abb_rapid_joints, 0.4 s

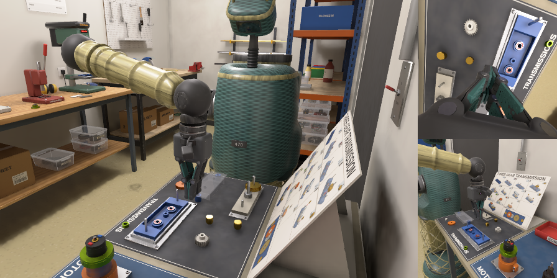R joints 120 30 72 113 111 78 79, 630 1 77, 3 0 -100, -3 -100 0, 0. Torso joints 485. Camera 1209 270 429, -88 -35 -32, -37 93 1
MoveAbsJ [119.7,29.9,71.7,113.1,111.4,77.9,78.8], vmax, fine, tool0;
g_MoveTo 0.0;
Set_torso [484.8];

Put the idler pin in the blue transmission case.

MoveAbsJ [120.0,21.2,74.1,112.8,113.7,75.8,86.7], vmax, fine, tool0;
g_MoveTo 32.0;
